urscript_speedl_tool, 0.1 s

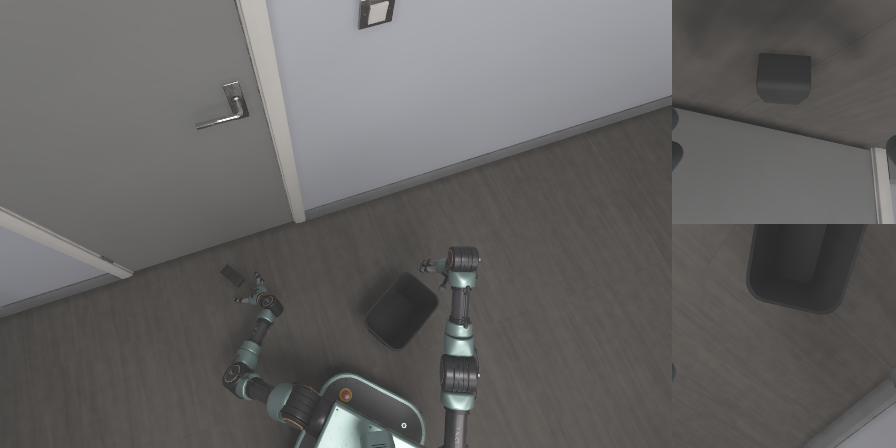R 358 1355 292, 0 100 0, -90 0 44, 126, tips 0 -75 146, 12 74 147, -12 74 147. L -384 1845 352, -60 65 47, -61 1 -79, 124, tips 0 71 146, 12 -70 147, -12 -70 147. Camera 1943, 1 94 33, 100 -1 0

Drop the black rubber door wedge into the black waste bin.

speedl(in_tool([0.000, 0.000, 0.000, 0.00, 0.00, 0.00]), a=5) # right
rq_move(0) # right
set_thumb([0.000, 0.000, 0.000]) # right
set_index([0.000, 0.000, 0.000]) # right
set_middle([0.000, 0.000, 0.000]) # right
speedl(in_tool([0.008, -0.003, 0.094, 0.00, 0.00, 0.00]), a=5) # left
rq_move(43) # left
set_thumb([0.000, -0.018, 0.003]) # left
set_index([0.000, 0.029, 0.003]) # left
set_middle([0.000, 0.029, 0.003]) # left
